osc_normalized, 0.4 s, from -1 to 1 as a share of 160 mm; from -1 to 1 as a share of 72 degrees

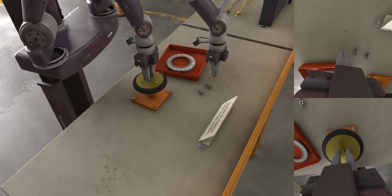R 360 -12 116, 1 0 -100, -19 -98 0, 20. L 588 168 57, 1 0 -100, -24 -97 0, 3. Base. Camera 724 -712 750, -35 63 -69, 91 40 -9

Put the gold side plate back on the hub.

[-0.002, 0.001, -0.033, 0.000, 0.000, 0.000, 0.99, 0.000, 0.000, 0.000, 0.000, 0.000, 0.000, 1.00, 0.000, 0.000, 0.000]
